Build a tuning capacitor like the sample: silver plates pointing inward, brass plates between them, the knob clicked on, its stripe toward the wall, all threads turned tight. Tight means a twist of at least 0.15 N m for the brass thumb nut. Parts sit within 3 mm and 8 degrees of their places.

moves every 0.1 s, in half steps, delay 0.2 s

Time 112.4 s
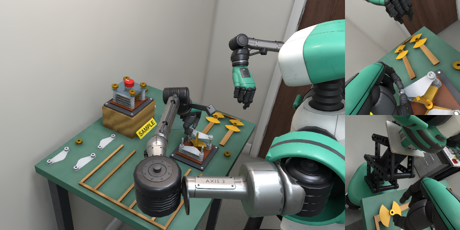C535 R579654496500600500526500404014t515527624i515567625m506544574r490540566l478540559e650613526 L529665462504600502455504411003t518467606i518442608m507456567r490459560l478459554e503622358

L500518500
L500512500m500500501l500500501
Lt500499500i500501500m500500501
Lt500501500i500499500m500500499l500500499
Lt500502500i500498500m500500499l500500499
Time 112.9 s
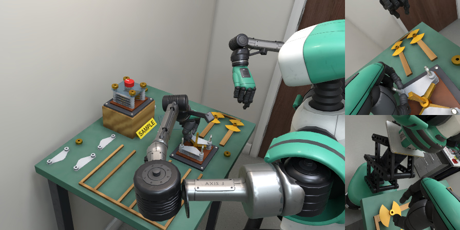C535 R579654496500600500526500404014t515527624i515567625m506544574r490540566l478540559e650613526 L529670462504600502454504411003t518467606i518442608m507456567r490459560l478459554e503624358

Lt500503500i500498500
Lt500503500i500497500
Lt500505501i499493500m500500502r500500501l501500501
Lt500503500i499494500m500500504r500500502l501501503
Lm500500505l501501504
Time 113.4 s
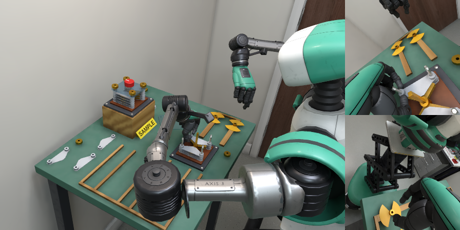C535 R579654496500600500526500404014t515527624i515567625m506544574r490540566l478540559e650613526 L529670462504600502455504411009t518471607i518437608m507456567r490459560l478459554e503624358

Lm500500505r500500502l500501504
Lr500500502
Lr500500502l500500502
Lr500500502
Lm500500501
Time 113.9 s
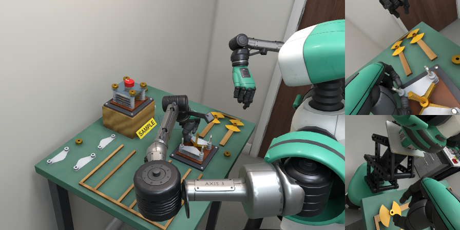C535 R579654496500600500526500404014t515527624i515567625m506544574r490540566l478540559e650613526 L529670462504600502455504411013t518473606i517433608m507456573r490459564l478461559e503624358

Lr500501501
Rt500499500i500501500 L502498499r500501501
R499498498500496500500 L502484499
R496498495500490500500 L499468498e497480499
R493502494500482500500 L493450492
R493506494502474499500 L485440482
R493508494502466499500 L467440459499500503500
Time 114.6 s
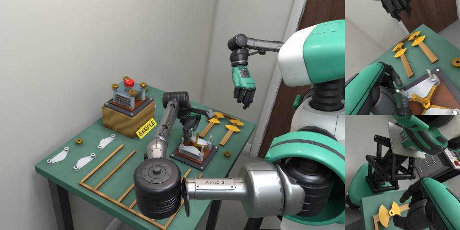C535 R579654496499600500533500406015t515526624i515568625m506544574r490540566l478540559e648613527 L529665462504600502455504411013t518473606i517433608m507457574r490460566l478461559e503621358

R493510492500464500500 L449450434
R493512492500464500500 L437462419499500503500e510486424
R495514493500464500500 L435474411e515488422
R496514495500464500500 L432482410497500503500
R494516496502464499500 L433490412
